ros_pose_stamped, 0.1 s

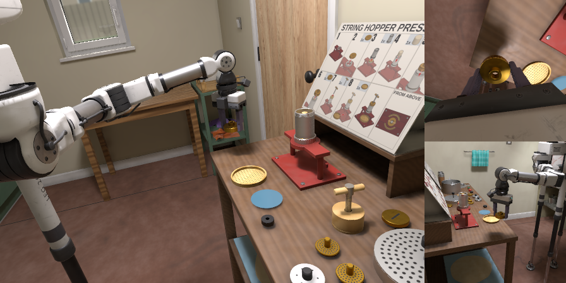R 653 447 112, 0 0 -100, 74 -68 0, 59. Base. Camera 593 -474 467, -2 92 -40, 99 -5 -15
pose: {position: {x: 0.6531, y: 0.4473, z: 0.1118}, orientation: {x: -0.916, y: -0.402, z: 0.000, w: 0.003}}
gripper: {position: 0.0595}
base: {forward: 0.0000, left: 0.0000, turn_left: 0.000}

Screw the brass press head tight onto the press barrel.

pose: {position: {x: 0.6834, y: 0.4146, z: 0.1506}, orientation: {x: -0.894, y: -0.447, z: 0.000, w: 0.002}}
gripper: {position: 0.0496}
